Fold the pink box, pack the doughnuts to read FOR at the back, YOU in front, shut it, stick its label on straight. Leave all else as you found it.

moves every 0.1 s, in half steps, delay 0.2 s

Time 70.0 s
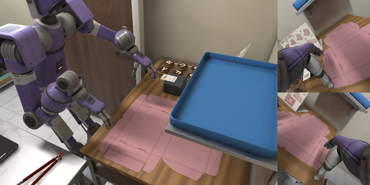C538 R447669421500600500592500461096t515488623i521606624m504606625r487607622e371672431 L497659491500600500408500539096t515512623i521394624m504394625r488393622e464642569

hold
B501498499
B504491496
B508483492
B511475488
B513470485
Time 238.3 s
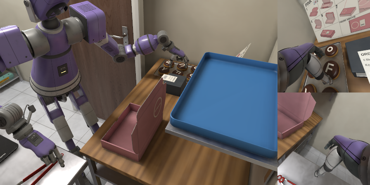C538 R412666369500600500589500455058t515497625i515597625m506543574r490540566e316619391 L554684555500600499400500501085t515503624i524403625m506403625r490460566e460658555

L502522499
L503546501
L503558501500502500500
L503554501
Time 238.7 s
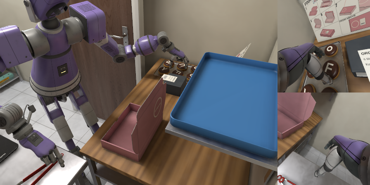C538 R412666369500600500589500455058t515497625i515597625m506543574r490540566e316619391 L555688555500600500400500501085t515503624i524403625m506403625r490460566e459659554

L502546499
L500536500
L500520500
hold
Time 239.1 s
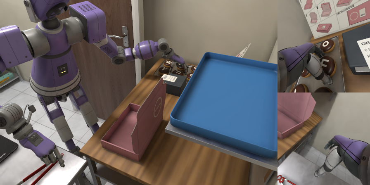C538 R412666369500600500589500455058t515497625i515597625m506543574r490540566e316619391 L555698555500600500400500502085t515503624i524403625m506403625r490460566e458660552

hold
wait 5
Lt500494500i500505500m500505500
Lt500490500i500511500m500510500
Lt500496500i500502500m500502500r500500499
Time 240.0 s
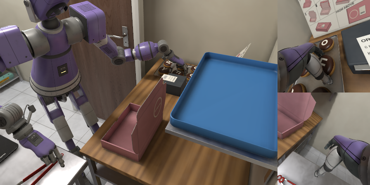C538 R412666369500600500589500455058t515497625i515597625m506543574r490540566e316619391 L555699555500600500400500502082t515502624i524404626m506404625r490460566e458660552

Lt500496501i500500501m500501500r500500497
L498484501t500492500i500502500m500502499
L498458501t500493500m500504500r500500497
L500438500t500495500r500500497
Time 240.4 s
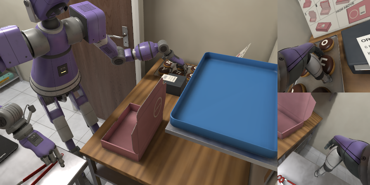C538 R412666369500600500589500455058t515497625i515597625m506543574r490540566e316619391 L555698555500600500400500502075t515497625i524408626m506407625r490460564e458660553

L502432499e514488508
L502434499503500501500r500499498e519488507
L502432499
L500440500500494500500
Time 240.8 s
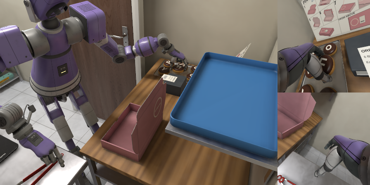C538 R412666369500600500589500455058t515497625i515597625m506543574r490540566e316619391 L555684555500600500400500502073t515497624i524409625m506409625r490459561e460658555

L500450500500482500500
L499470498500468500500
L499488498500454500500
L499498498500458500500
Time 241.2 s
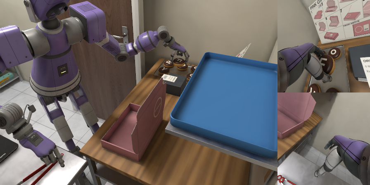C538 R412666369500600500589500455058t515497625i515597625m506543574r490540566e316619391 L555674554500600501401501485072t515496624i524409625m506409626r490459560e463656555

L500500500500478500500
L500500500500494500500t500495500i499503500m500503499
hold
hold
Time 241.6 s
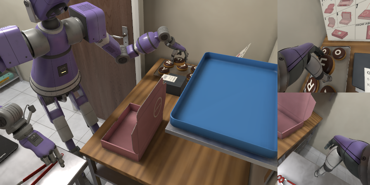C538 R412666369500600500589500455058t515497625i515597625m506543574r490540566e316619391 L555674554500600501404500470071t515496624i524409625m506409625r490459560e464658552

Le503504486
Le510514463
Le514518447
Le517518440
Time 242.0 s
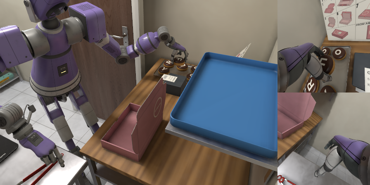C538 R412666369500600500589500455058t515497625i515597625m506543574r490540566e316619391 L555674554500600501404500471070t515495624i523410625m506410625r490459560e465659548

Lt500494500i501503500m500504500e516512446
hold
hold
hold
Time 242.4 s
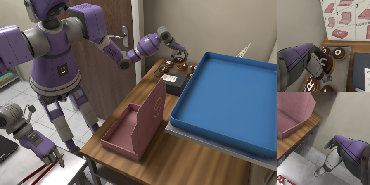C538 R412666369500600500589500455058t515497625i515597625m506543574r490540566e316619391 L555674554500600500404500471069t515495624i524411625m506411625r490459560e467662538

hold
L473500456
L445502412500498500500
L430502390
L431502392
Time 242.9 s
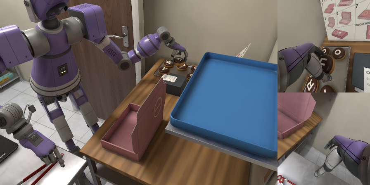C538 R412666369500600500589500455058t515497625i515597625m506543574r490540566e316619391 L551674549500600501404500471068t515494624i524411625m506411625r490459560e463665534

L431504392
L431502388e453520470
L432500389499498503500e461512501
L429502389e470506516
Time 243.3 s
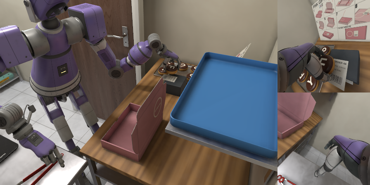C538 R412666369500600500589500455058t515497625i515597625m506543574r490540566e316619391 L535675524501600501405501470068t515494624i524411625m506411625r490459560e452671525

L430504390e477504505
L433504391e479508478
L435504387e482510452
L439502382498498501500t500494500i499504500m500504500e484508437
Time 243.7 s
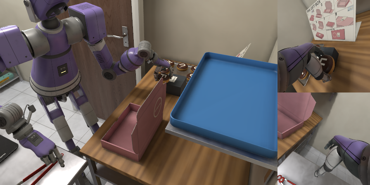C538 R412666369500600500589500455058t515497625i515597625m506543574r490540566e316619391 L523675504500600501405501469068t515494624i524411625m506411625r490459560e447672525

L448502382
L459500380
L466502377
L472502374
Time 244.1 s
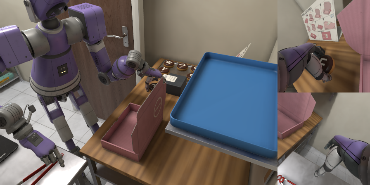C538 R412666369500600500589500455058t515497625i515597625m506543574r490540566e316619391 L510676477500600501405500468067t515494624i523412625m507412625r490459560e444673511

L476510385e507488435
L479520402e516488457
L485534427500498500500e513492480
L490542450e505496492
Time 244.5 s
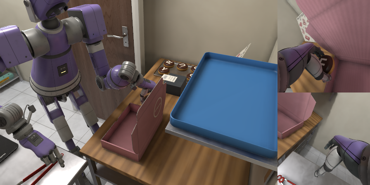C538 R412666369500600500589500455058t515497625i515597625m506543574r490540566e316619391 L505677455500600501405500468066t515494624i523412625m507412625r490459560e445671497

L495530477
L497512492
hold
hold
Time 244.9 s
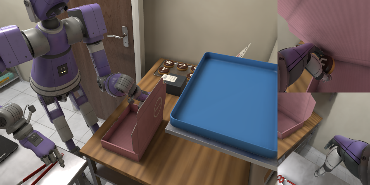C538 R412666369500600500589500455058t515497625i515597625m506543574r490540566e316619391 L503684446500600501406500467066t515494624i523413625m507412625r490459560e446670496

L501518502t501495500i500502500m499502500
L501538502
L498546501t500496500
L499540498r500500501
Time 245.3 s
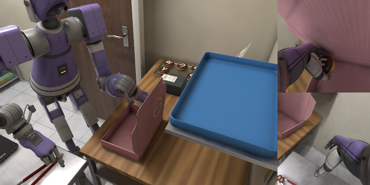C538 R412666369500600500589500455058t515497625i515597625m506543574r490540566e316619391 L503686446500600501406500467066t515493624i523413625m506412625r490459560e445671497

L500538500
L500538500
L500530500
L500526500
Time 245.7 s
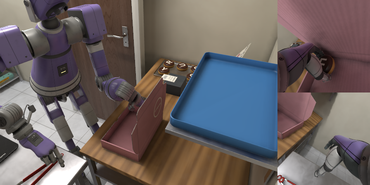C538 R412666369500600500589500455058t515497625i515597625m506543574r490540566e316619391 L503695446500600501406500467066t515493624i523412625m506412625r490459561e442671499

L500514500
hold
Li500501500
hold
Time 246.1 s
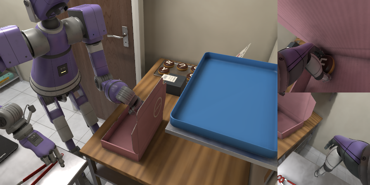C538 R412666369500600500589500455058t515497625i515597625m506543574r490540566e316619391 L503699446500600501406500467066t515493624i523412625m506412625r490459561e441672500

Lt500497500m500501500
Lt500499500i500501500
Lt500501500i500499500m500499500
Lt500501500
Lt500502500i500498500m500498500
Lt500503500i500497500m500497500
Lt500506500i500494500m500494500r500500501
Lt500508500i500493500m500491500r500501503
Lt500506500r500501504
Lm500495500
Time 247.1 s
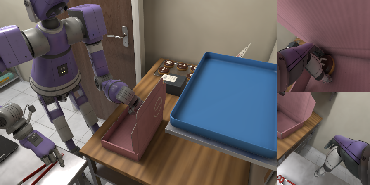C538 R412666369500600500589500455058t515497625i515597625m506543574r490540566e316619391 L503699446500600501406500467083t515502624i524404625m506404625r490459563e441672500

Lr500500502
Lm501498500
L500494500t500499500
L500468500m500501500
L500442500497500499500m500502500e517496489
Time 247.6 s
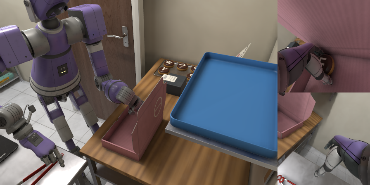C538 R412666369500600500589500455058t515497625i515597625m506543574r490540566e316619391 L503698446500600501406500467087t515503624i523403625m507400625r490460566e441672500

L501426502m500503500
L501426506m500502500
L505428523500504500500
L510434546500508500500
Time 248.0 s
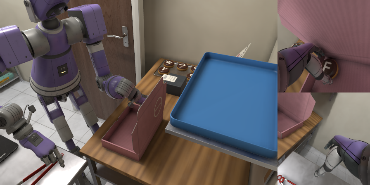C538 R412666369500600500589500455058t515497625i515597625m506543574r490540566e316619391 L503684447500600499406500467085t515503624i523403625m507403625r490460566e445671497

L518456586500518500500
L525480616501526502500
L532494631501528502500
L538498634500528500500
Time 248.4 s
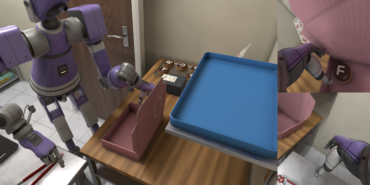C538 R412666369500600500589500455058t515497625i515597625m506543574r490540566e316619391 L506676462500600499402500478085t515503624i523403625m507403625r490460566e448672508

L552500626500528500500
L567500616502528499500
L583500608502528499500
L595502601500528500500
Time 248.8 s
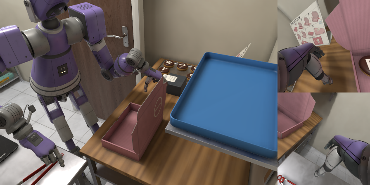C538 R412666369500600500589500455058t515497625i515597625m506543574r490540566e316619391 L517676489500600500400500499085t515503624i523403625m507403625r490460566e449671531

L600502593499528498500
L603500591499528498500
L605500590500526500500
L605500590500526500500
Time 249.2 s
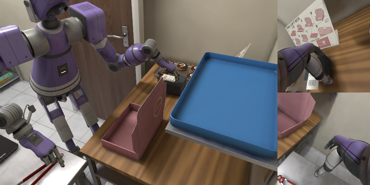C538 R412666369500600500589500455058t515497625i515597625m506543574r490540566e316619391 L537676509500600500402500520085t515503624i523403625m507403625r490460566e457664545

L606502592499528498500
L604504593499528498500
L602506590499526498500
L599512584502526499500
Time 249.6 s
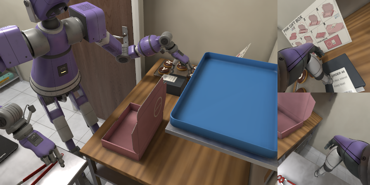C538 R412666369500600500589500455058t515497625i515597625m506543574r490540566e316619391 L559676528500600499408500539085t515503624i523403625m507403625r490460566e470653553

L580534568502522499500
L560554552502516499500
L531548528
L510522508
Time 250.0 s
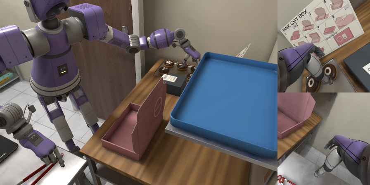C538 R412666369500600500589500455058t515497625i515597625m506543574r490540566e316619391 L577683543500600499415501553085t515503624i523403625m507403625r490460566e484640553

hold
hold
hold
hold
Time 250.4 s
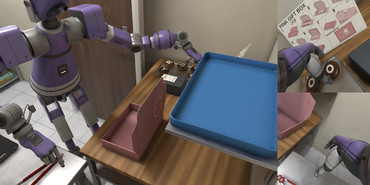C538 R412666369500600500589500455058t515497625i515597625m506543574r490540566e316619391 L578684543500600499415501553085t515503624i523403625m507403625r490460566e486639552

hold
L501504497
hold
hold
hold
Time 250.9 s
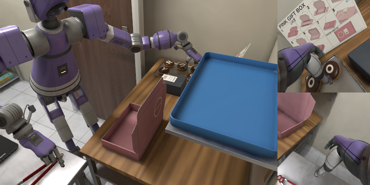C538 R412666369500600500589500455058t515497625i515597625m506543574r490540566e316619391 L578685543500600500415500553085t515503624i523403625m507403625r490460566e486639552

L499520503
L499542503
L499554503
L501552502
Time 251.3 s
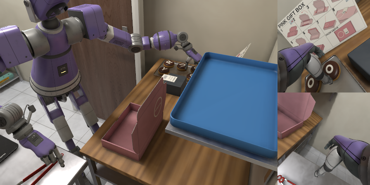C538 R412666369500600500589500455058t515497625i515597625m506543574r490540566e316619391 L577687543500600500415500553085t515503624i523403625m507403625r490460566e486640551

L500544500
L500532500
L500516500
hold
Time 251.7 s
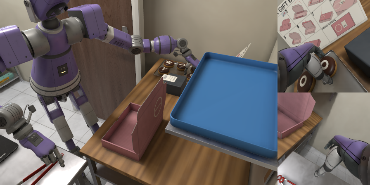C538 R412666369500600500589500455058t515497625i515597625m506543574r490540566e316619391 L577697544500600499415500553085t515503624i523403625m507403625r490460566e487641548

hold
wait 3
L499498503
hold
hold
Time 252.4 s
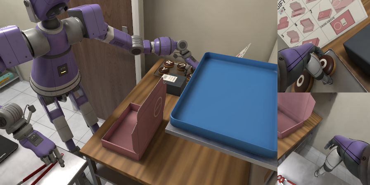C538 R412666369500600500589500455058t515497625i515597625m506543574r490540566e316619391 L577698544500600500415500553085t515503624i523403625m507403625r490460566e487641548

hold
Lt500494500i500506500m500505500
Lm500511500
Lt500494500i500506500m500505500
Lt500498500i500502500m500499500
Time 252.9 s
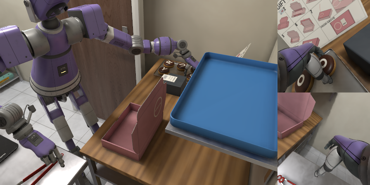C538 R412666369500600500589500455058t515497625i515597625m506543574r490540566e316619391 L577698544500600500415500553075t515499624i523408625m506409625r490460566e487641548

Lt500493501i500503501m500500499r500500499
Lm500502500r500500497
L500484500i500504500m500503500
L500456500r500500497
L500432500i500504500r500499497
